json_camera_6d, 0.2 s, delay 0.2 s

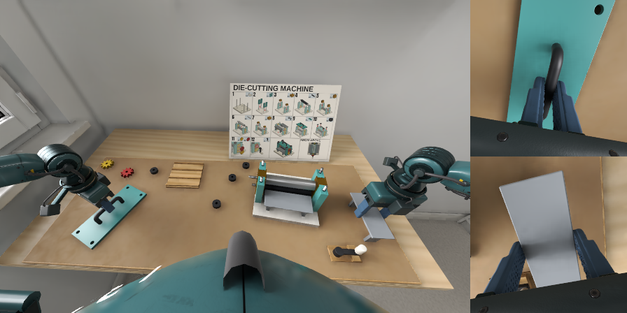R 391 164 504, -1 71 71, 100 4 -3, 57. L -394 156 541, -1 71 71, -89 -32 31, 11. Base. Camera 540, 0 -71 -71
{"right": {"position": [0.391, 0.164, 0.504], "rotation": [0.046, -0.705, 0.708, 0.999, 0.037, -0.027], "gripper": 0.057}, "left": {"position": [-0.394, 0.156, 0.541], "rotation": [-0.448, 0.630, -0.635, -0.894, -0.323, 0.311], "gripper": 0.011}, "base": [0.000, 0.000, 0.000]}

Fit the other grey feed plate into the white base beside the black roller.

{"right": {"position": [0.393, 0.144, 0.505], "rotation": [0.115, -0.701, 0.704, 0.993, 0.087, -0.076], "gripper": 0.047}, "left": {"position": [-0.394, 0.156, 0.541], "rotation": [-0.449, 0.630, -0.634, -0.894, -0.324, 0.311], "gripper": 0.000}, "base": [0.000, 0.000, 0.000]}
